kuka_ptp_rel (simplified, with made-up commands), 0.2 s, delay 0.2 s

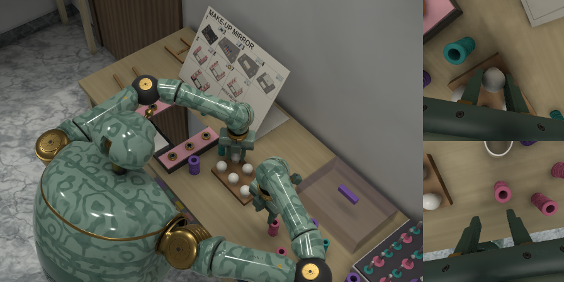R joints 149 74 -118 134 142 -111 108, 403 -306 107, -2 1 -100, -25 -97 0, 43. L joints 120 -8 -106 65 136 -95 130, 557 -90 40, 0 0 -100, 51 -86 0, 34. Torso joints 148. Base. Camera -292 -646 1438, 48 37 -79, 61 -79 0

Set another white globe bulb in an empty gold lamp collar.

R: PTP_REL {A1 -5.22, A2 -4.44, A3 4.92, A4 -3.66, A5 -0.46, A6 0.23, A7 -21.09}
R: GRIP(44.3)
L: PTP_REL {A1 3.81, A2 0.27, A3 1.75, A4 -1.11, A5 4.80, A6 -4.43, A7 0.75}
L: GRIP(30.8)
